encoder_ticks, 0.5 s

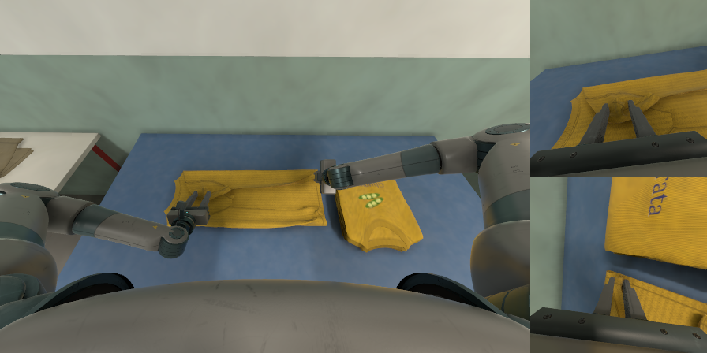R joints 77 45 -122 119 -159 64 13, 580 -240 35, 55 0 -83, -83 0 -55, 20. L joints 55 53 -123 132 -31 -88 114, 477 266 55, 87 1 -50, 1 -100 0, 44. Torso joints 803. Base. Head 0 56. Camera 126 0 716, 56 0 -83, 0 -100 0
2928,2558,664,3403,236,2771,2201,20,2668,2646,647,3552,1697,1049,3350,44,803,0,0,2048,2049,2685

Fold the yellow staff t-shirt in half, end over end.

2932,2566,660,3425,267,2775,2189,23,2672,2656,651,3585,1730,1046,3332,44,803,0,0,2048,2050,2685
